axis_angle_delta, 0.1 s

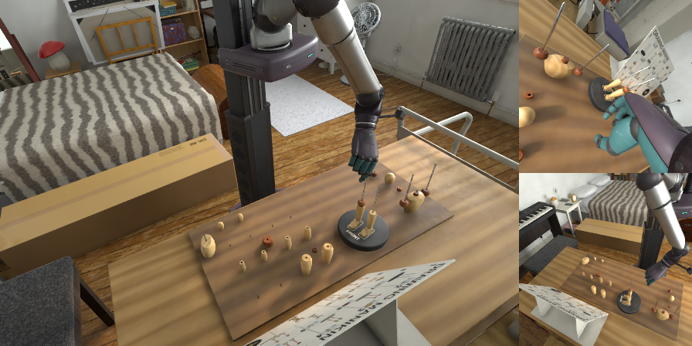R 479 -97 100, -16 -15 -98, 66 -75 0, 19, tips 15 23 124, 16 71 125, 6 43 74, -10 40 66, -21 39 59. Base. Camera 764 -793 721, -55 53 -64, 74 67 -8

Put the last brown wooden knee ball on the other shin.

position: -0.9 4.5 -0.9; rotation: 0.62 -0.68 0.39 10.3; gripper: 1.9; thumb: 0.0 0.0 0.0; index: 0.0 0.0 0.0; middle: 0.0 0.0 0.0; ring: 0.0 0.0 0.0; little: 0.1 0.0 0.0
